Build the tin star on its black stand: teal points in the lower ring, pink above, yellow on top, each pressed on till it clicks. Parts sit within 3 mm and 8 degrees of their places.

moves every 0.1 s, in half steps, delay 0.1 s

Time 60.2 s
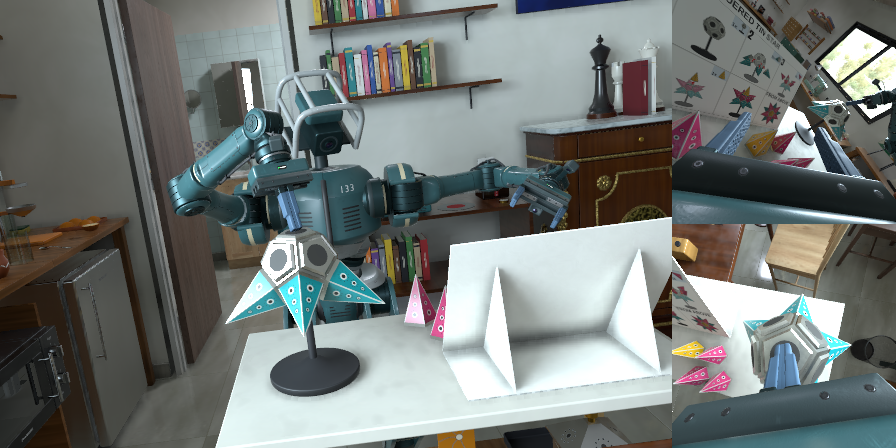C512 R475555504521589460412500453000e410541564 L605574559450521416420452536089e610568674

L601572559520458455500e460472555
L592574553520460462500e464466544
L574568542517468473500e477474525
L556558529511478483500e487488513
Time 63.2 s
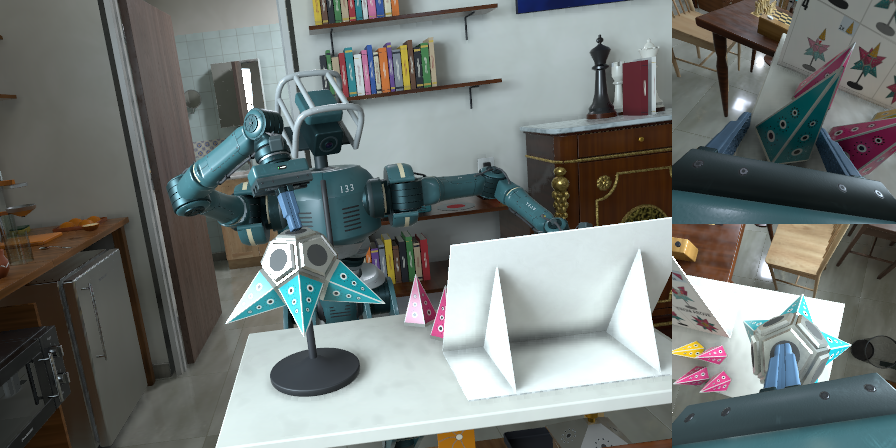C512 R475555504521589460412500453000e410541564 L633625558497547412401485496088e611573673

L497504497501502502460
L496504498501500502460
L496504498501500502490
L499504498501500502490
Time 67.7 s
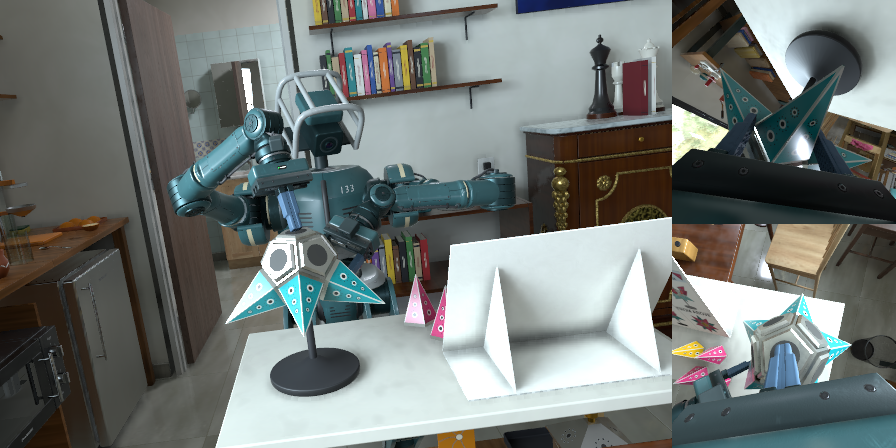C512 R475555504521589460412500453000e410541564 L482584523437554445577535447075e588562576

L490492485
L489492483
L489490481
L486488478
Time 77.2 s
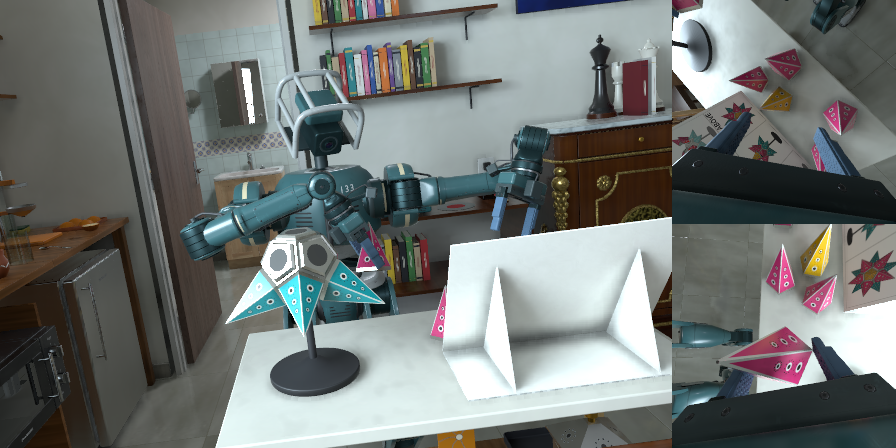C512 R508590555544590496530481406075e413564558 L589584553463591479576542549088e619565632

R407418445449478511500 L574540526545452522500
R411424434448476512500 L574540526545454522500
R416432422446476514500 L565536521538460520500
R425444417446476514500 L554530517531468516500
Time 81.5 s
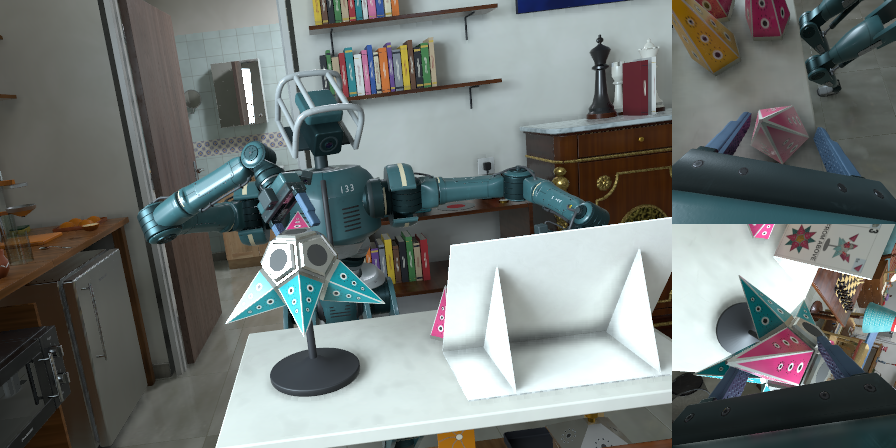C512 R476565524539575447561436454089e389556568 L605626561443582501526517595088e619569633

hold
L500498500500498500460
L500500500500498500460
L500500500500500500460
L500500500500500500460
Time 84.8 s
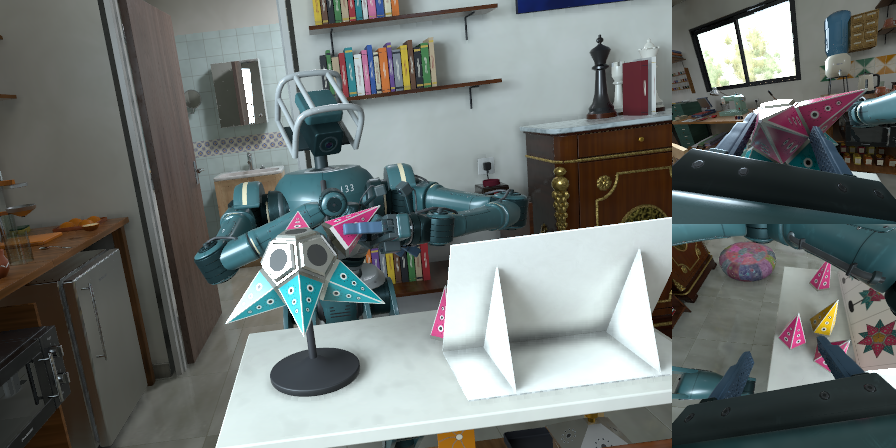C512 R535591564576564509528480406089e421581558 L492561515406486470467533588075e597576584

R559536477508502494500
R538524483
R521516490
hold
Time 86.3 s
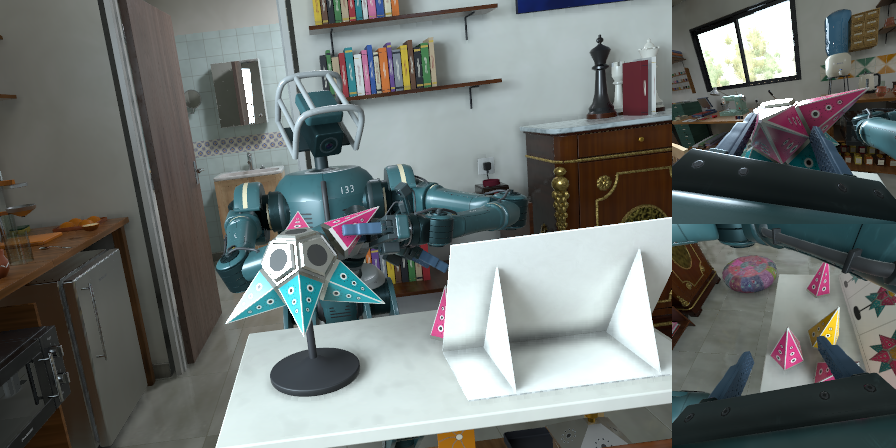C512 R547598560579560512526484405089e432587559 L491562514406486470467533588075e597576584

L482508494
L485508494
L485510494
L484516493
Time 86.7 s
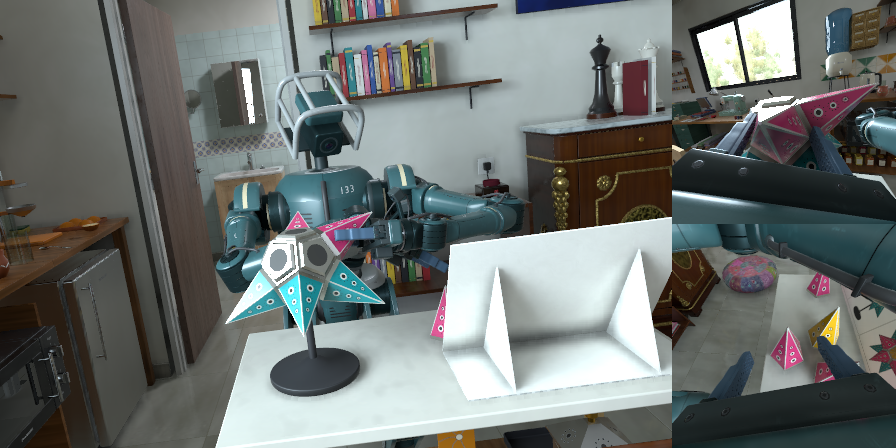C512 R547598560579560512526484405089e432587559 L488563513406486470467534588075e594578581

L479522491
R497500497 L479522491
L484520493
L495510497
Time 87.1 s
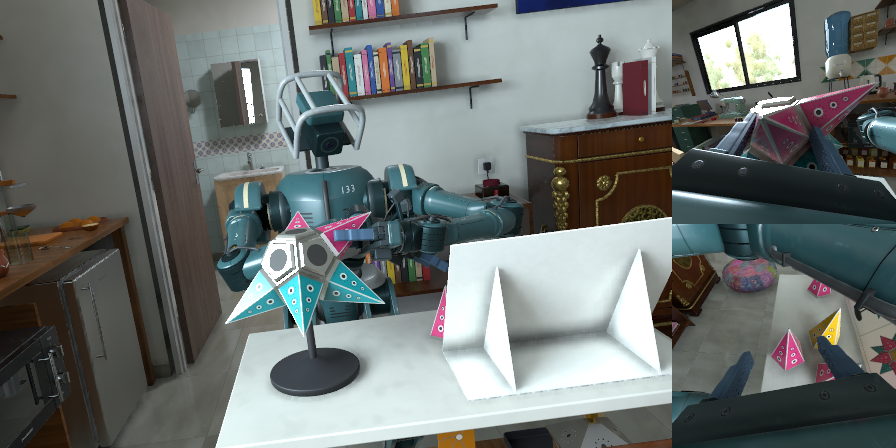C512 R547598560579560511526484405089e432587559 L488563513406484471467534588075e593579581

L506500500
L507496502
hold
L506496500501500502500
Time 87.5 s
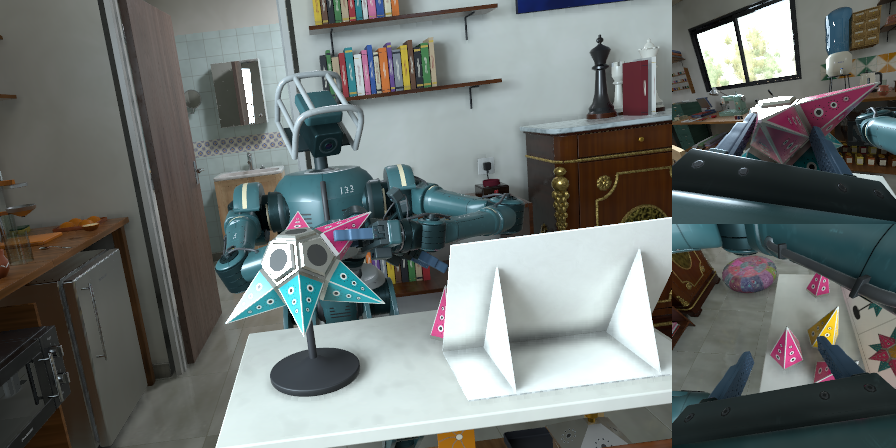C512 R546598559579560511526484405089e432588559 L488563513406486470467534588075e594578581

hold
L507496502
R503504503 L507496502501500502514
R514528504
R528558505
R536582506
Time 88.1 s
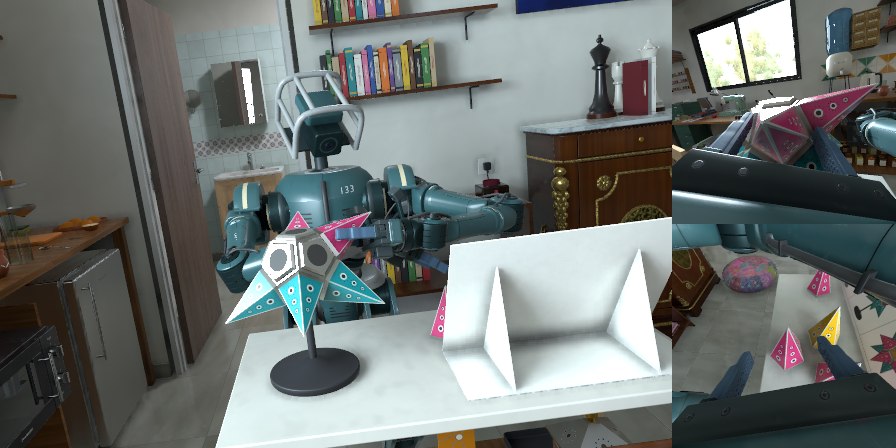C512 R548600560579560512526484405089e433588560 L489563513406486470467534588087e595578582

R540588508
R538582508
R531568506
R521546503
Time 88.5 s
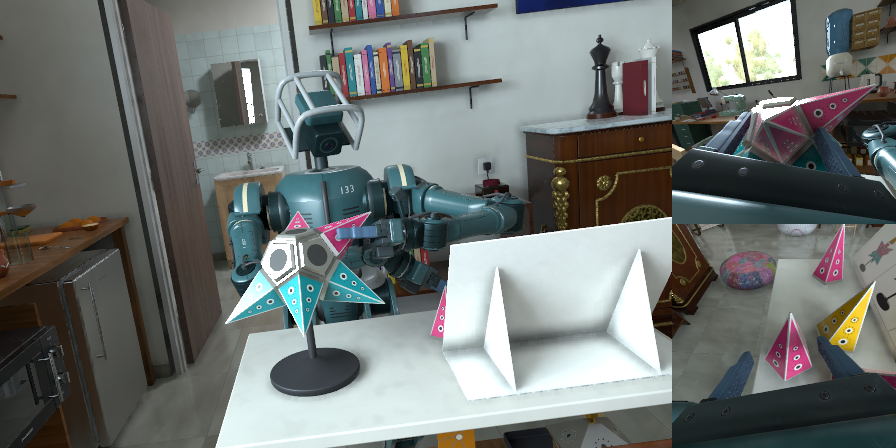C512 R556618561579560512526485405089e439597563 L489563513406486470467533588089e595578582

R513528503
hold
hold
R500500500
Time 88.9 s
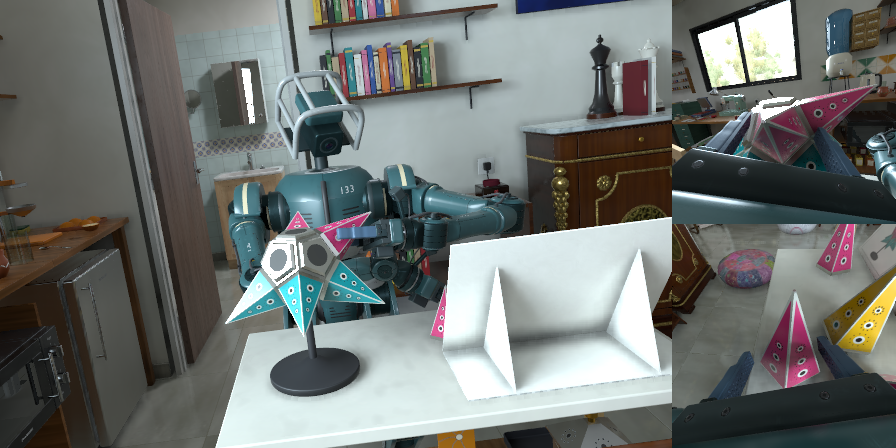C512 R560625561579560512526484405089e442600565 L489563513406486470467533588089e595578582

hold
R500500500500500500460
R500500500500500500460
R500500500500500500460
R500500500500500500460
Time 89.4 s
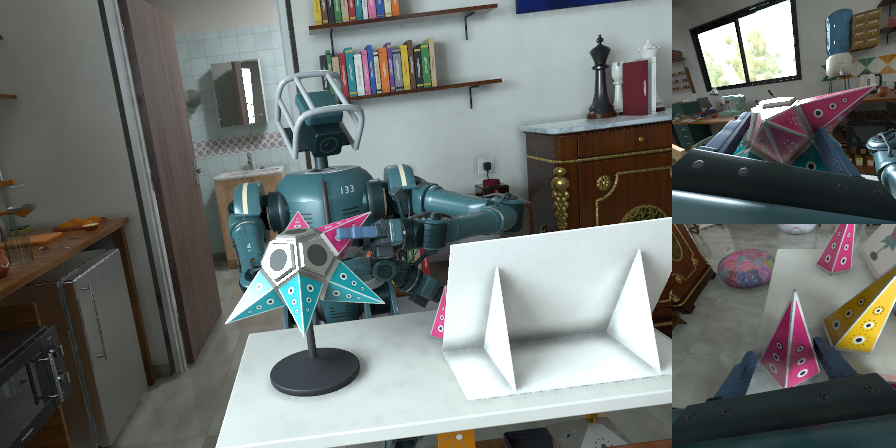C512 R560625561579560511526484405076e442600565 L489563513406486470467533588089e595578582

R500500500500500500490
R500500500500500500490
R497498500500500500490 L504500502
R481484503 L524498506503498500500
R461468507 L549494509506492500500
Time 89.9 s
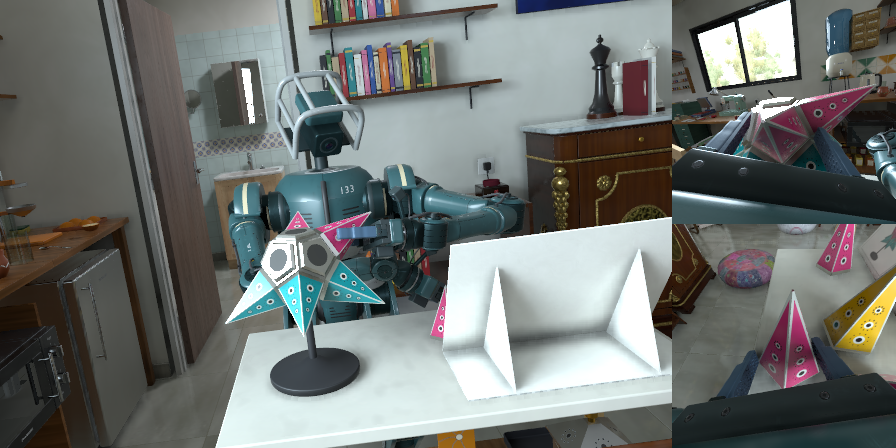C512 R559625562579560512526484405074e442600565 L489563514406486470467533588089e595578582

R432458510 L583488506515476503500
R408454512 L613490501525460505500
R392456515 L628498497531450506500
R387458511 L631506494532444507500
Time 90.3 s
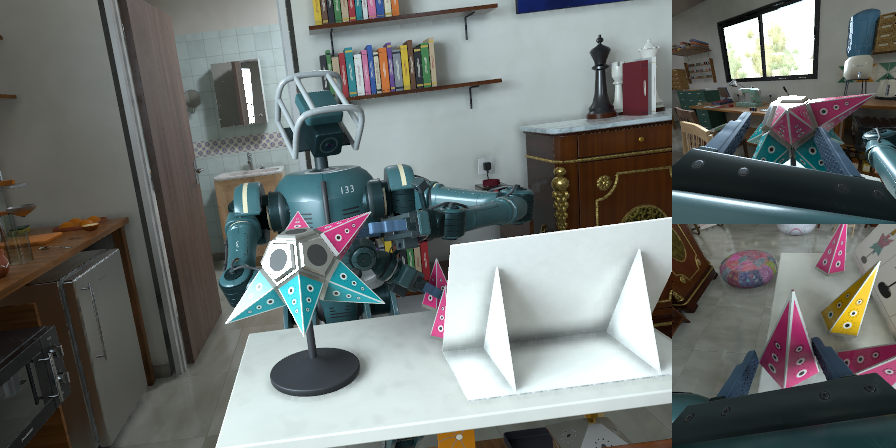C512 R545617564579560511525484405074e428598562 L506561514413488453451522585089e606574595

R384460508 L632516496532438507500
R385460506502500499500 L633526500532434504500
R385458503499500493500 L631532507531432503500e522478576
R387458499498500488500 L628540513530432501500e515504561
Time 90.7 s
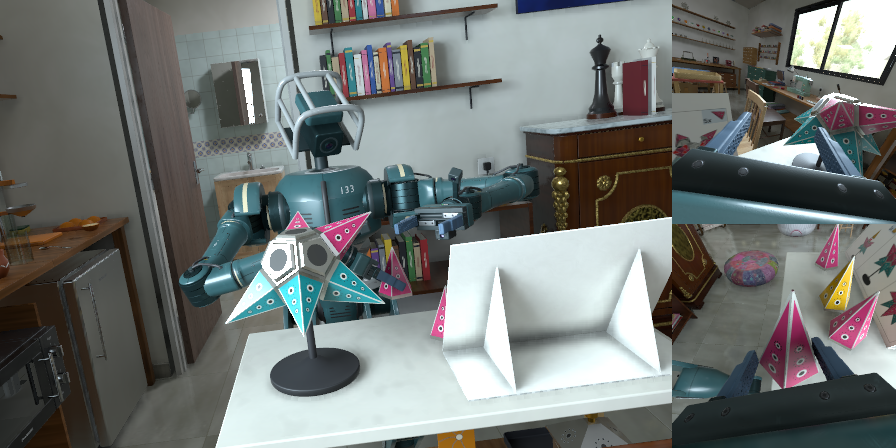C512 R520608566580560511525484405074e405595565 L535564513443502418418502557089e616564615

R388456494499502483500 L625550521528432500500e509506548
R390456490499502480500 L622548528526430499500
R389454483496502477500 L619550536524430498500
R391452476497504474500 L614552543523428496500
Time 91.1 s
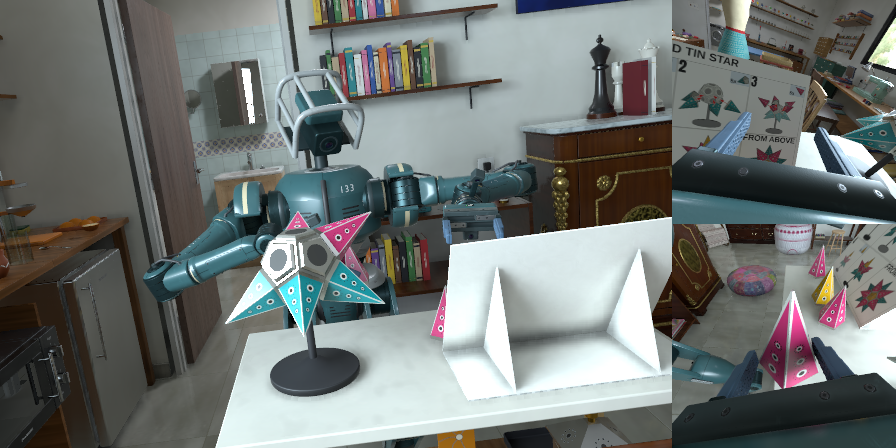C512 R493597565587548508521479404074e374593584 L566575519498523403400494501089e619566628

R393450469497504471500 L609554549520428493500
R396446460496504467500 L604556556519428492500
R401444447495506463500 L598556564519430492500
R408442437494508458500 L591556568518432490500
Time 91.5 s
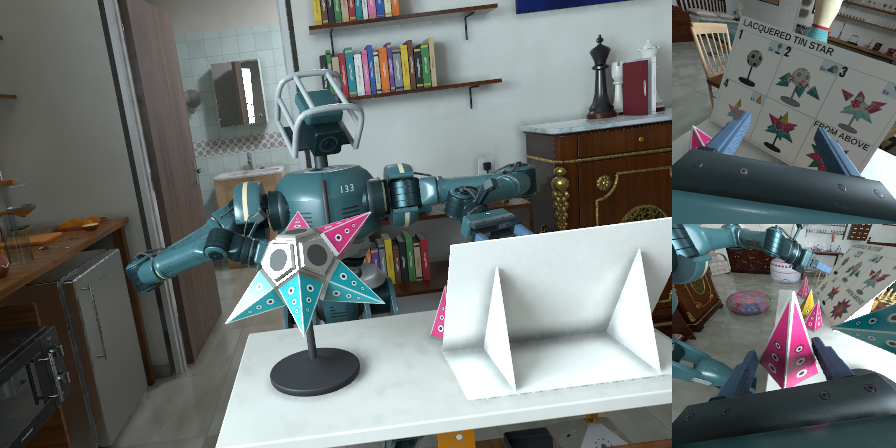C512 R473587560595531504513473405074e362592599 L587586528542534416410500456089e618566627

R417440423494508455500 L573552559515438490500
R429438409493508451500 L554546543512448490500
R449440396492510450500e541552465 L534534521509464492500e490494457
R470442387493510448500 L519524507506478495500
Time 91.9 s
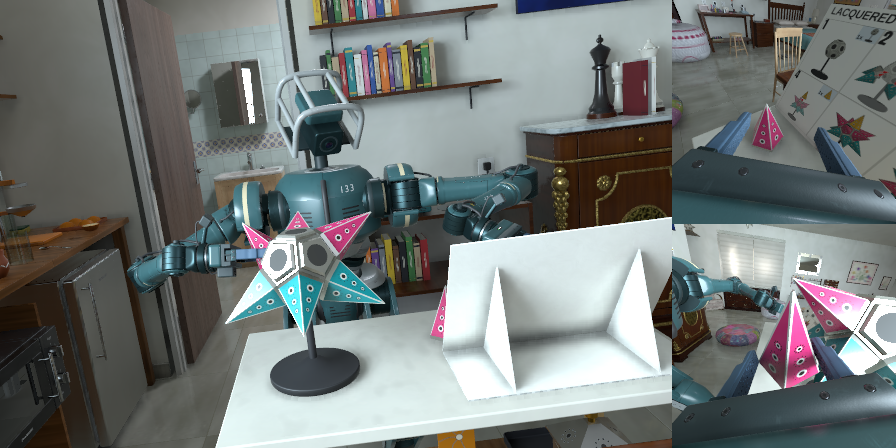C512 R455574544600500498498466406074e362597605 L604597541576538447439512421089e617567620

R491450387493510451500 L508510501503490497500
R509460396494510455500
R517472421496508467500
R519486445497504481500
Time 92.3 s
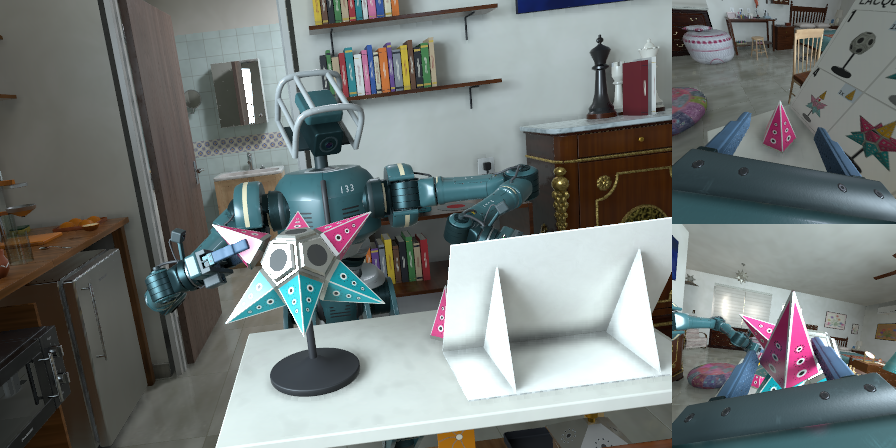C512 R453562519592462493479464409074e381610588 L606600542582537456448515416089e616566616

R511494470
R504498489500502497500
R500500497
hold
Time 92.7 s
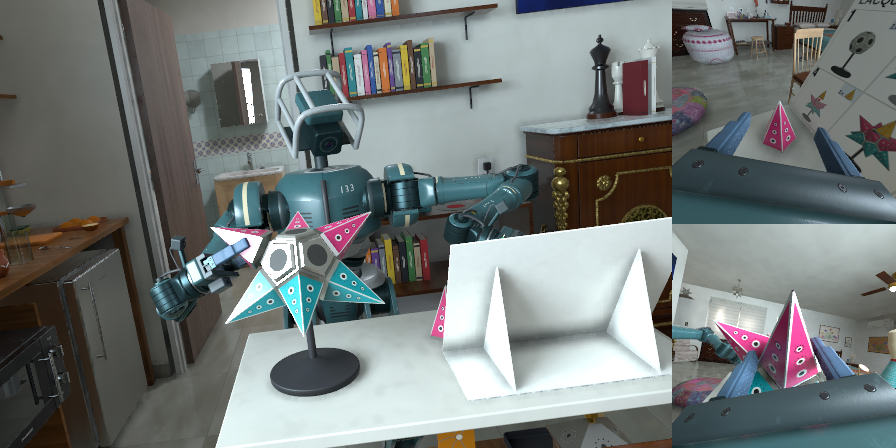C512 R454560514590457492476465410074e384610586 L606600542582537456448515416089e616566616

hold
hold
R507500499
R514502498
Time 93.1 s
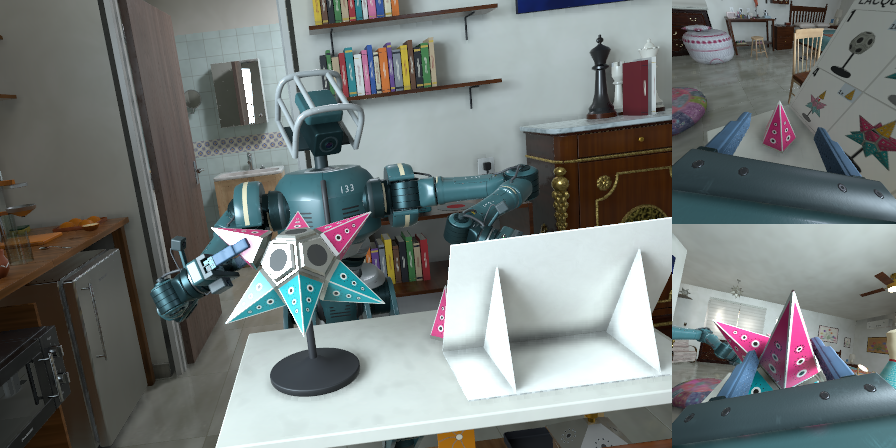C512 R455560514590457492475465410074e385611585 L606600542582537456448515416089e616566616

R519506497
R517508496
R516510494
R517510496
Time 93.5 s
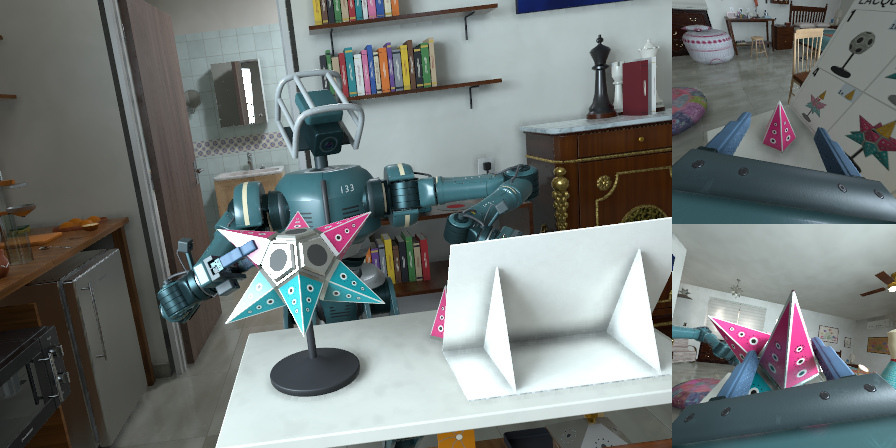C512 R459562513590457492475465410074e387612584 L606600542582537456448515416089e616566616

R517516496
R522522495 L502502499
R522522495
R519520495
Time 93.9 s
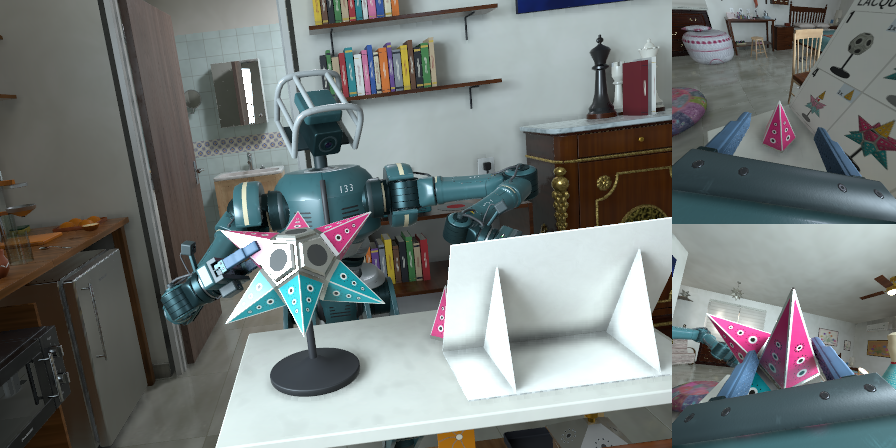C512 R459562513589455493474465410074e388613584 L606599542582537456448515416089e616566616

R506510498502502506500
R493498501
R491496502
hold
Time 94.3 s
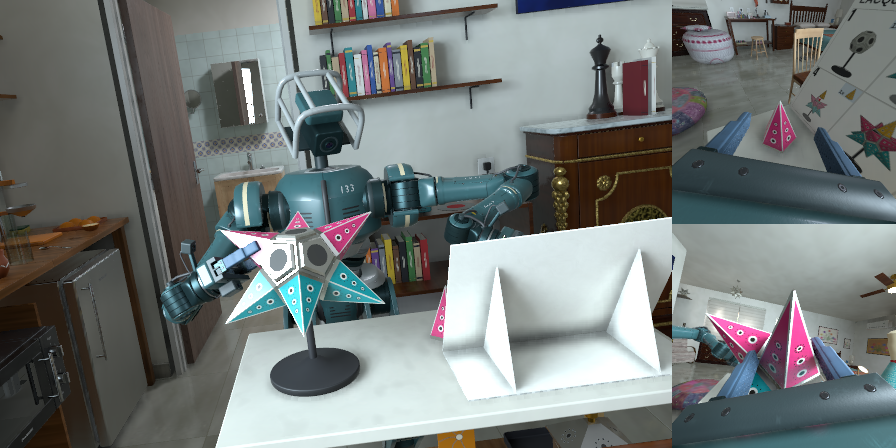C512 R459562513590457492475465410074e387612584 L607600542582538456448515416089e616566616

hold
hold
R493496501502500499514 L515526493
L532554486
L546574480
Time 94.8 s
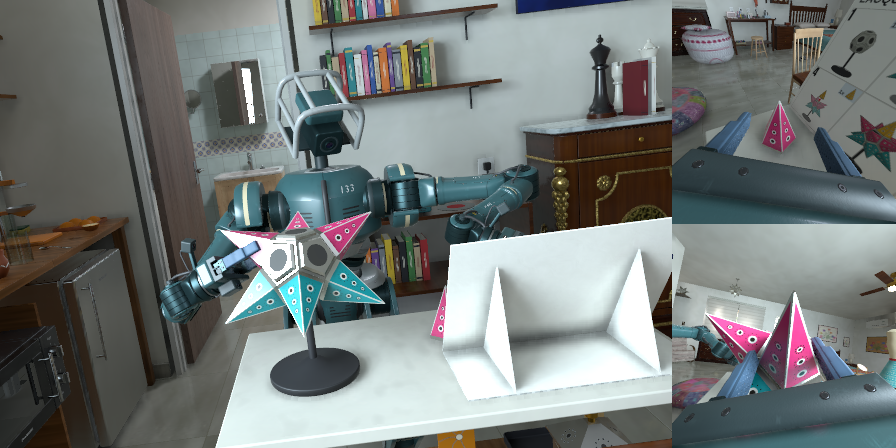C512 R459562513590457491474465410077e387612585 L608602541582538456448515416089e616566616

R500502500500498500500 L549584477
L544578478
L534564482
L524544488
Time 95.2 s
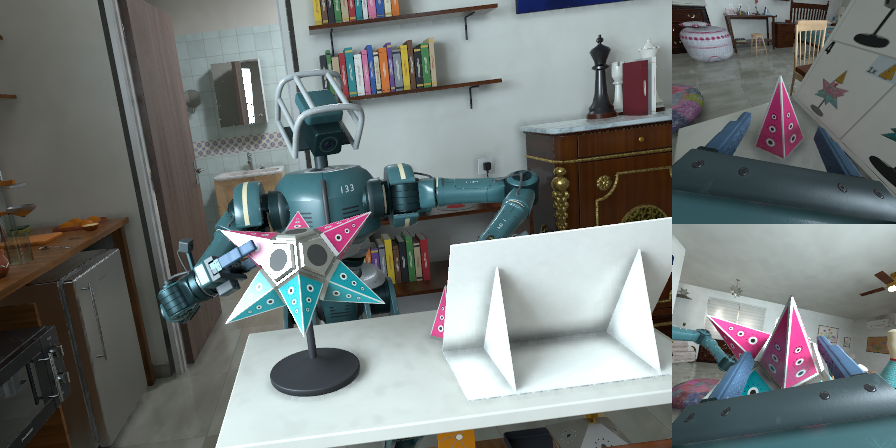C512 R458562513590457492475465410088e387612585 L617619536582537456448515416089e616570615

L515526493
L506512498
L502504499
hold
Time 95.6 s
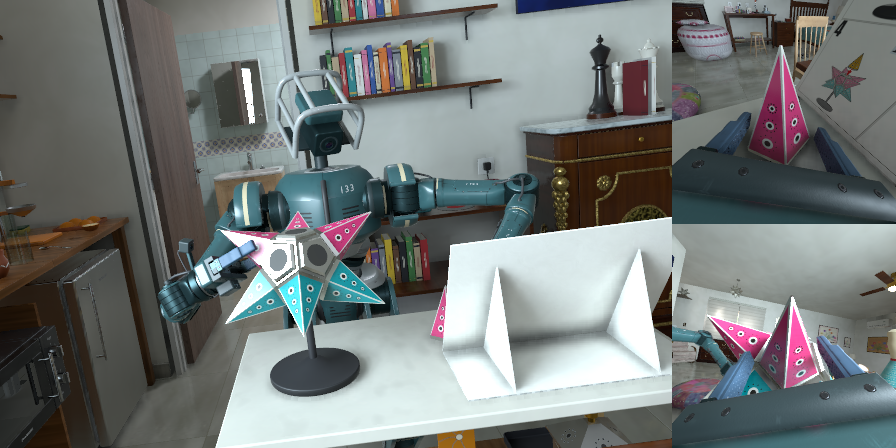C512 R458562513590457492475465410088e387612585 L621625534582537456448515416088e615572613

hold
R500500500 L500500500500500500460
L500500500500500500460
L500500500500500500460
L500500500500500500460
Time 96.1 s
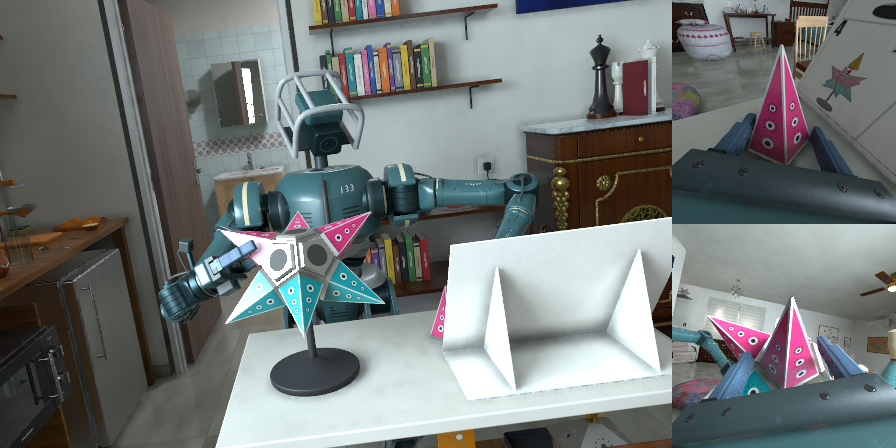C512 R458562513590457492475465410088e387612585 L621625534582537456448515416076e615572613

L500500500500500500490
L500500500500500500490
R491500502 L499488498500500500490
R475500505 L497466500
R453500513 L483442496502504506500
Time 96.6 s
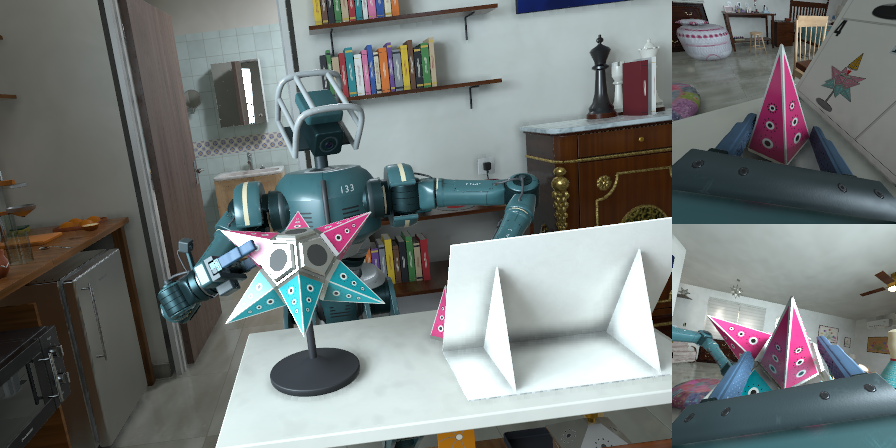C512 R457562513590457492475465410088e385612585 L621624534582538456448515416075e616571615

R430500525 L459422485504514515500
R421504540e446496551 L435420476508528528500
R431510558e443498563 L416430466509540539500
R465518571 L401440460510546546500
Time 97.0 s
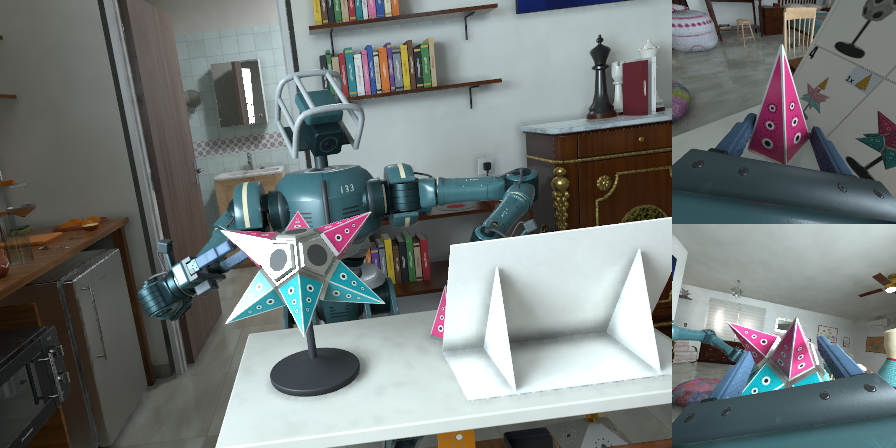C512 R444562519590457492475465410088e378611592 L613610531571548449437512423075e617568619

R510524580 L389446455510548546500e497476497
R551528580503504503500 L383450454510546546500e493472480
R582530572508508509500 L383452454510542543500
R598532561512512514500 L382454456509540539500
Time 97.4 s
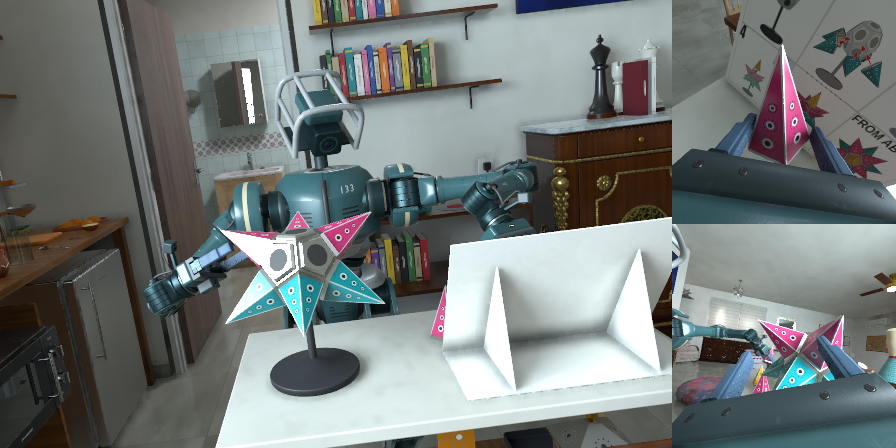C512 R445567535590458490474466410088e370614608 L589598523530571436414492450075e617563619

R609534549514516517500 L382458456508538538500
R609530539517518520500 L386458457508534535500
R599526531517518520500 L391462461509532532500
R587524523514516517500 L397464464506528529500e470482442
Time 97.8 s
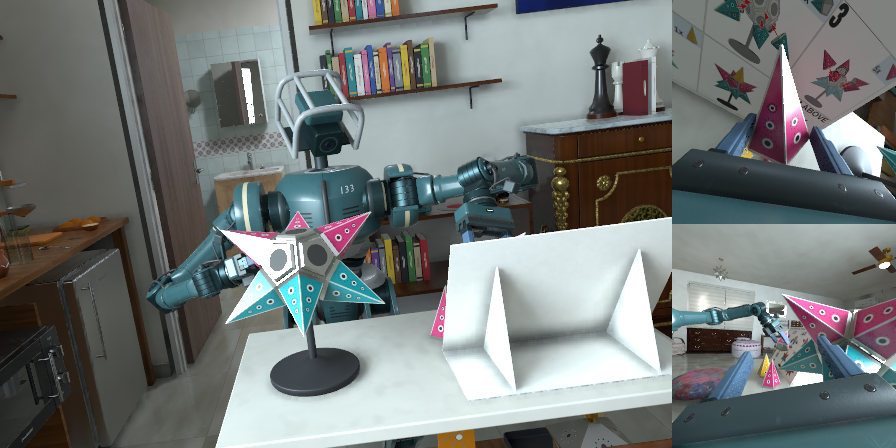C512 R471575547593473474466473410088e366610609 L560586513487579440409467476075e610557604

R573518515512514514500 L402466464506524526500e467480445
R559514511510512512500 L405466465505524525500e462484443
R556514508510512512500e510418421 L411468465505522522500
R562516505512512514500e533436418 L415470467503518519500
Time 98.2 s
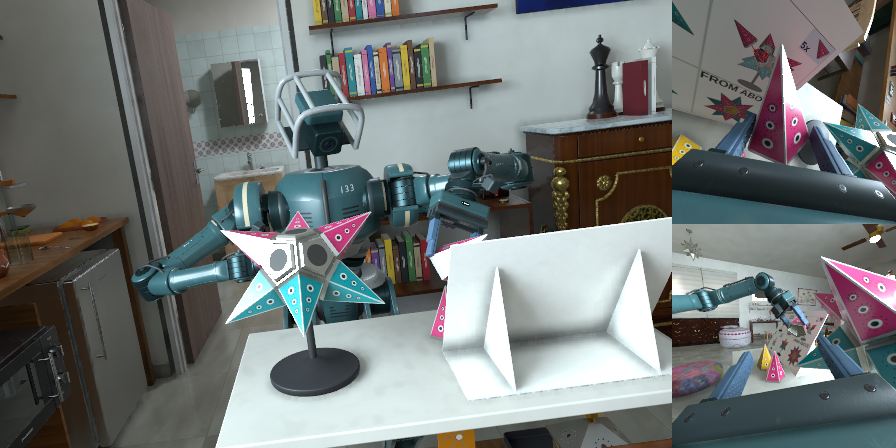C512 R486579551591484462459479411088e366594594 L539579506461577449414451491075e602554592

R571522503514514517500e553452411 L413470468504516517500
R589526504518520521500e590458393 L404466466505518519500
R608530504522524526500e633456381 L393462459503518519500
R618534500524526529500 L390462456500512513500
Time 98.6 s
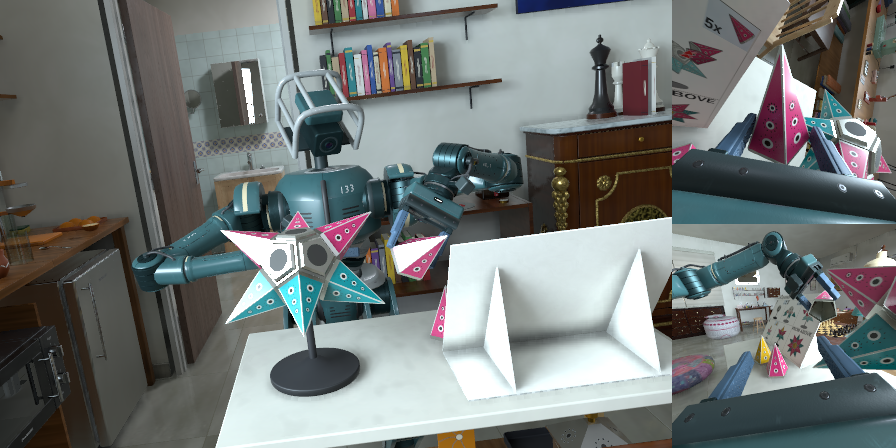C512 R500583551587499451452483414088e377587578 L521573500446573458420441499075e593552582

R617534496524528529500 L393466457501506507500
R612534490524528529500 L396466460
R603534486524528529500 L404470463e405474462
R581532484522524526500 L426478474e425478476
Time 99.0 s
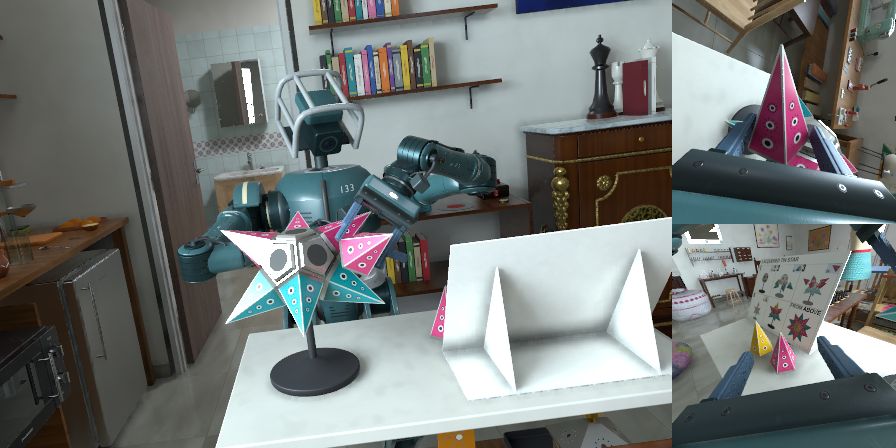C512 R525591550573527438439485422088e414579559 L497565491439570463424435504075e573550569

R560530484520520520500 L450488484e452490486
R537524485514516514500 L475494492e476494494
R521518490509510508500
R508510494
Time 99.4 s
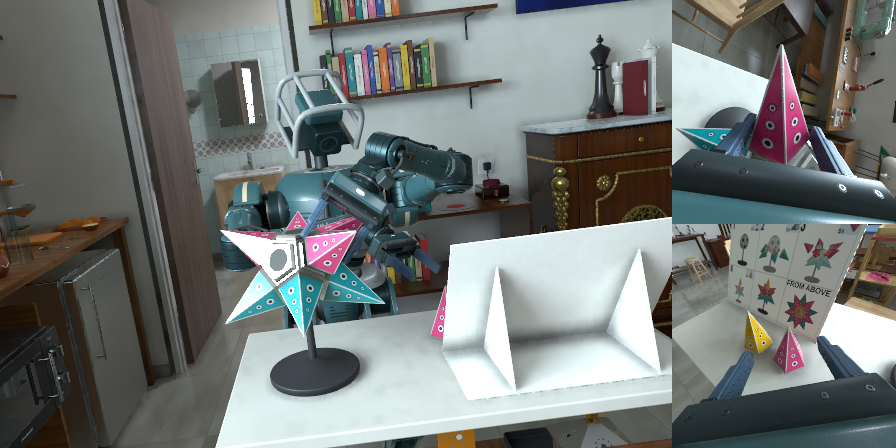C512 R538598546557547432430484430088e437575558 L485562487439570463424435503075e561546566

hold
R499500498500500500500
hold
L500500500
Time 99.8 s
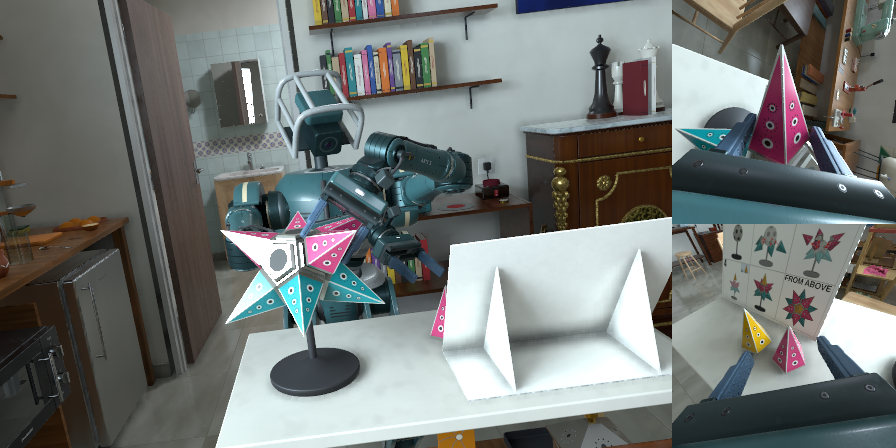C512 R539600545555549432429484431088e438575558 L485562487439570462424435503075e561546566

L492504506
L485508513498500501500
L486510514
L490508513
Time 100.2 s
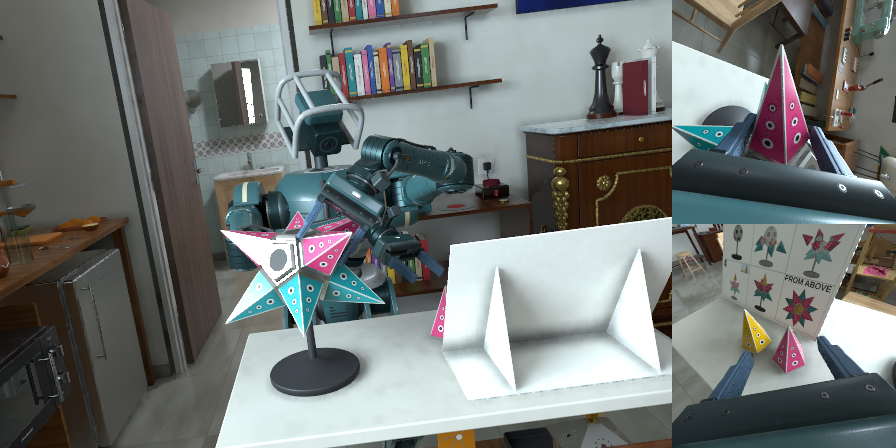C512 R539599545555549432429484431088e438575558 L483563489439569462424435504075e563547566

L489510515
L489512515
L489516515
L486520517
